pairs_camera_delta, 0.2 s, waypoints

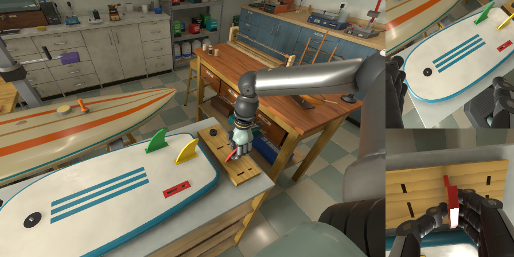R 177 97 755, 1 74 67, 44 60 -67, 1, tips 0 -9 144, 23 9 146, 0 9 146, -23 9 146. L -396 108 296, 6 13 99, 98 15 -8, 126, tips 0 76 145, 23 -74 147, 0 -74 147, -23 -74 147. Base. Head -27 43. Camera 653, 0 -72 -69

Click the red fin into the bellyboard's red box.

R: position x=+0 y=-8 z=-8 grip=-1 thumb thumb_x=+0 thumb_y=+29 thumb_z=-18 index index_x=+0 index_y=-17 index_z=-8 middle middle_x=+0 middle_y=-17 middle_z=-8 ring ring_x=+0 ring_y=-15 ring_z=-7 | L: position x=+0 y=+0 z=+0 rotation rx=+0.0 ry=+0.0 rz=+0.0 | base forward=+0 left=+0 turn_left=+0.0 | head pan=+0.1 tilt=+0.0
